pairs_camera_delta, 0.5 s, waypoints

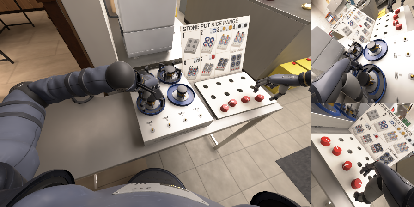R 544 -47 605, 0 58 81, -62 -64 46, 57, tips 15 11 124, 24 83 125, 7 82 126, -10 40 66, -21 39 59. L -18 -26 517, 1 57 82, -53 70 -48, 96, tips 16 15 120, 21 -95 127, 4 -115 124, -12 -101 121, -28 -100 105. Base. Camera 527, 0 -58 -82

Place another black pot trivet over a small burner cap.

R: position x=+0 y=+0 z=+0 grip=+1 thumb thumb_x=+0 thumb_y=-1 thumb_z=+0 index index_x=+0 index_y=+0 index_z=+0 middle middle_x=+0 middle_y=+1 middle_z=+0 little little_x=-1 little_y=+0 little_z=+0 | L: position x=+0 y=-6 z=-9 thumb thumb_x=+1 thumb_y=+17 thumb_z=-9 index index_x=+0 index_y=-26 index_z=-13 middle middle_x=+0 middle_y=-14 middle_z=-12 ring ring_x=+0 ring_y=-26 ring_z=-14 little little_x=-2 little_y=-22 little_z=-18 | base forward=+0 left=+0 turn_left=+0.0
